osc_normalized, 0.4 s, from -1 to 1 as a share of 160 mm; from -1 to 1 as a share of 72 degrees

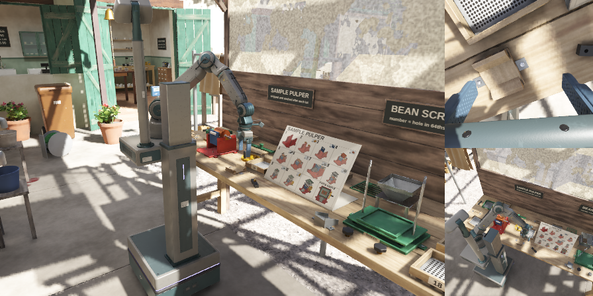R -363 -284 126, 1 0 -100, -95 31 -1, 105. Base. Camera -1583 690 652, 79 -54 -31, -56 -83 0

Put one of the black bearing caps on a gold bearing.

[-0.559, 0.167, -0.146, 0.001, -0.006, -0.056, -0.91, 0.000, 0.000, 0.000]
